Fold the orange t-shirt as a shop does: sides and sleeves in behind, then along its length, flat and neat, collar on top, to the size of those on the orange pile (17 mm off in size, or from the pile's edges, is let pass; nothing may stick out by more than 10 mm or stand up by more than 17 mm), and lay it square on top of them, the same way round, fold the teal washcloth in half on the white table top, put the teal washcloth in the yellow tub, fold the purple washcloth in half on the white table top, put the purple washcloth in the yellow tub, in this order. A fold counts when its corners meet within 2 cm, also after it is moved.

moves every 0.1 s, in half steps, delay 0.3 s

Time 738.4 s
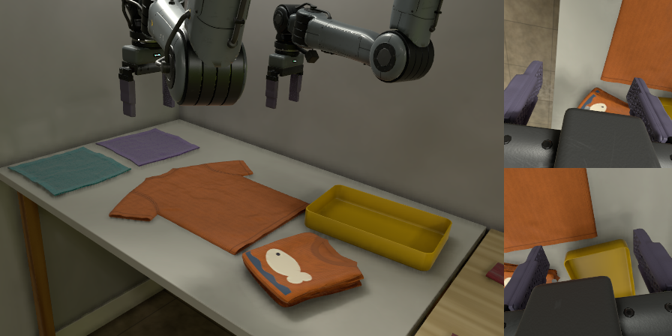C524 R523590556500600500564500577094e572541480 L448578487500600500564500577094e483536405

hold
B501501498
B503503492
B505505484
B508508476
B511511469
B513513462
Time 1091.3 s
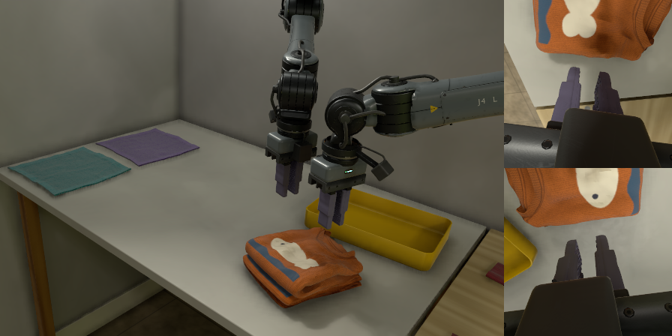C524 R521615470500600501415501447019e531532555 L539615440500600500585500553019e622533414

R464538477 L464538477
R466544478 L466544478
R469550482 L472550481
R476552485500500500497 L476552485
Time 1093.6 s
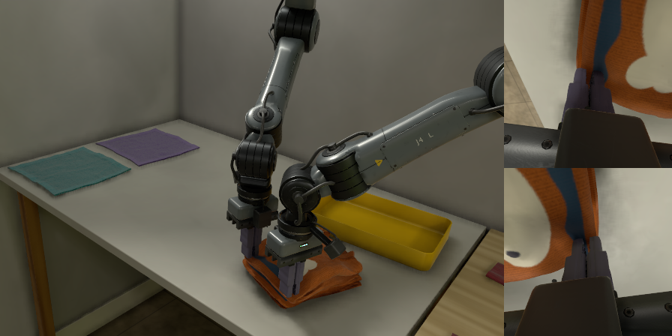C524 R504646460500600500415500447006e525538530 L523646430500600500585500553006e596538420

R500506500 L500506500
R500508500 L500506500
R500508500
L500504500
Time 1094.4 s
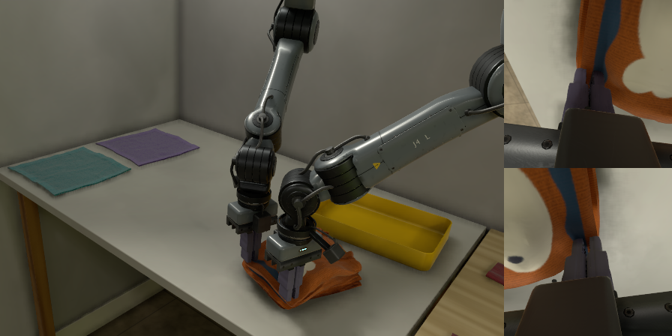C524 R504648460500600500415500447006e525538528 L523648430500600500585500553006e594538420

hold
hold
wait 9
R499500502 L500498500
R499494502 L500494500
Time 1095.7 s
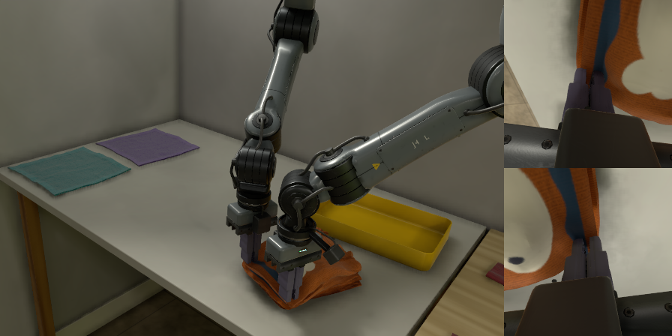C524 R504649459500600500415500447006e524538528 L523648430500600500585500553006e594538420

R501486503 L500486500
R502478501 L502478501
R500470500 L502468501
R500462500500498500504 L502462501500498500504
R501454503 L502454501
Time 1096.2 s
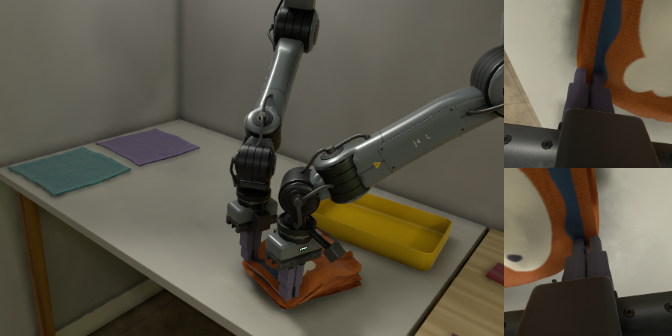C524 R504646460500600500415500447006e525538530 L522646430500600500585500553006e596538420

R504446502500500500510 L505448503500500500509
R509444505 L509446505
R511444505500500500513 L512446508501500498506
R515448510 L513448509
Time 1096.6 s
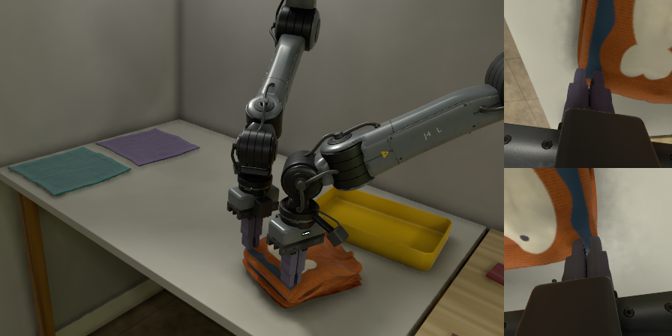C524 R504639460500600500415500447006e526537535 L523638430500600500585500553006e601538419

R517450511502500501507 L517452511500500500507
R522454514 L522454514
R526458515501500498504 L525458517500500500504
R527464518 L527464518
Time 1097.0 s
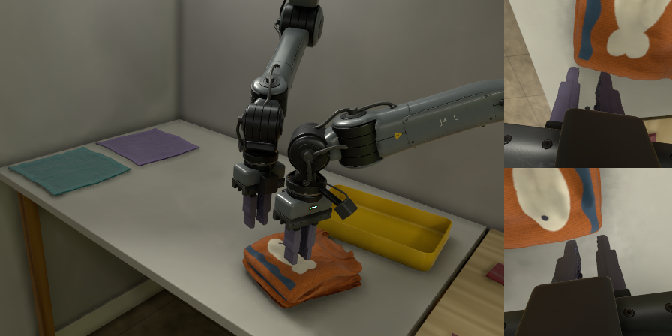C524 R507626461500600500415500447021e529536542 L525626431500600500585500553021e608537419

R526470515500500500503 L526472515500500500503
R524478515 L522478514
R519484512 L519484512
R512490508 L512490508
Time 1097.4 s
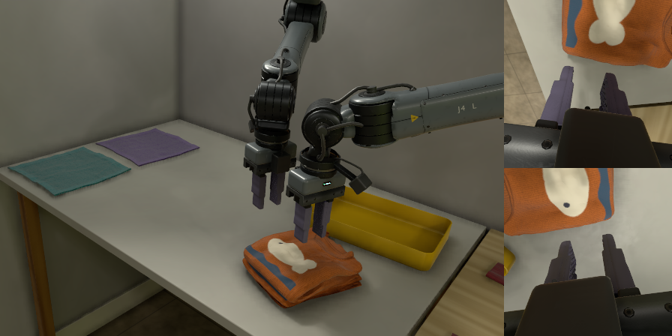C524 R513616465500600500415500447035e532534550 L531616435500600500585500553035e617535416

R509494505 L506494505
L504496502
hold
hold
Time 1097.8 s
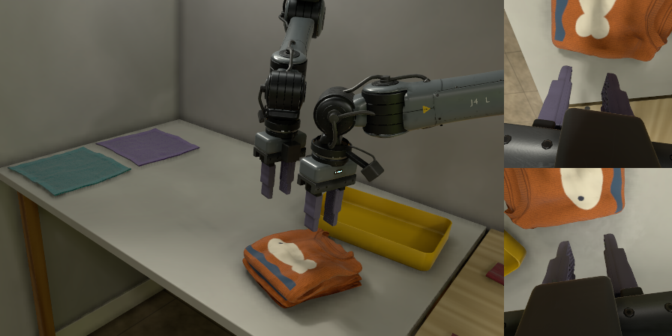C524 R516613467500600500415500447035e532533553 L535613437500600500585500553035e620534415

hold
L500504500
R502504501 L502506501
R504510502 L504510502
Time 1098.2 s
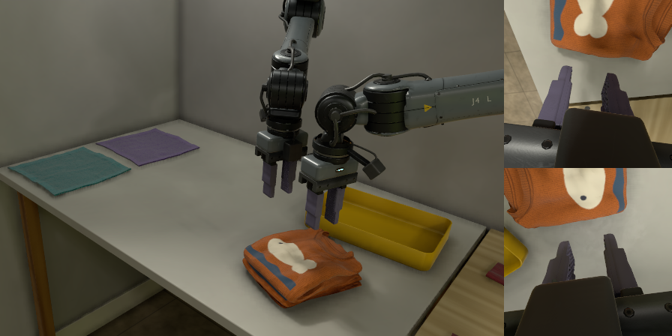C524 R517612468500600500415500447035e532532553 L535612437500600500585500553035e620534415

R504516505500500500503 L505516503500500500503
R506522505 L507520504
R508526506 L507524504
R508530506 L510532503
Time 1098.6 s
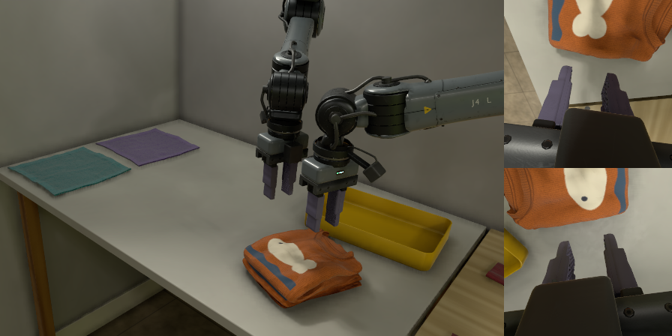C524 R517614468500600500415500447035e531532553 L536614438500600500585500553035e620534415

R508536506 L511536505
R508542506 L511542505
R511546505 L510546503
R509548505 L509548505
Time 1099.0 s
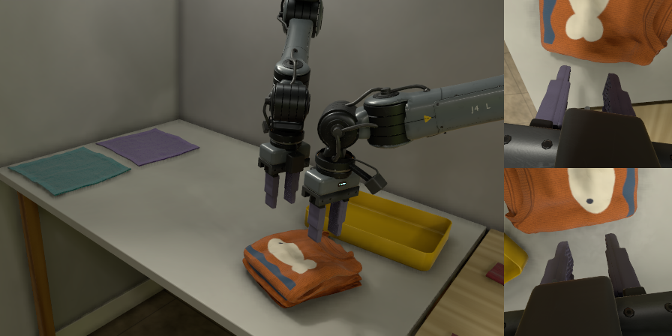C524 R519621469500600500415500447038e530533553 L538621439500600500585500553038e619534415

R507548504500500500503 L507546504
R504546502e505506482 L505546503500500500503e486504515
R502546501 L504548502
R503544504 L504544502
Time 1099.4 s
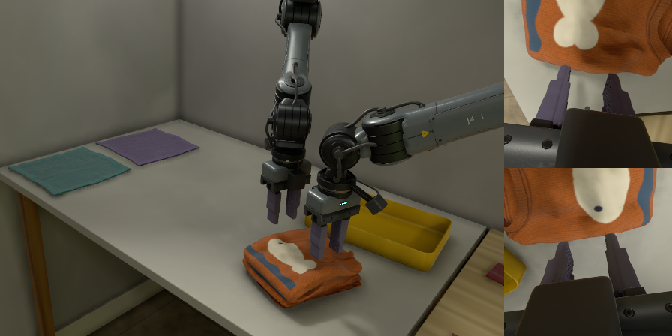C524 R521631470500600500415500447038e529533551 L540630440500600500585500553038e618535415

R501538503 L500538500
R503534499 L500534500
R502530501500500500497 L501530503500500500497
R500522500 L502522501
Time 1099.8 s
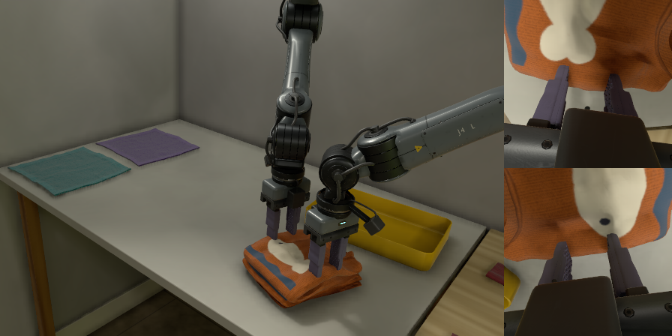C524 R521641471500600501415500447041e529535546 L541640440500600500585500553041e614536418

R500518500 L500518500
R500512500500500500496 L500512500500500500496
R501508503500500500509 L500508500
L503506499500500500503
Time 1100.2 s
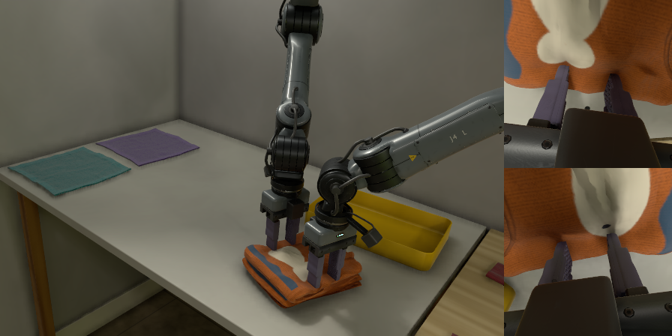C524 R521646471500600500415500447040e529536542 L541646440500600500585500553041e610536419

hold
R500502500
hold
hold
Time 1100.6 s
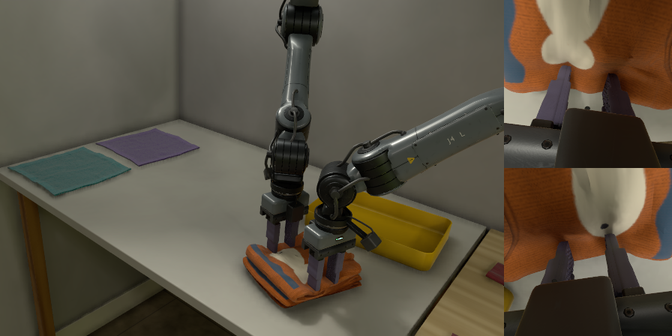C524 R522648471500600500415500447037e529536541 L541648440500600500585500553037e609537419

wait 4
R501498503 L500496500
R501492503 L500490500
R501482503 L503482499
R500470500 L503472499
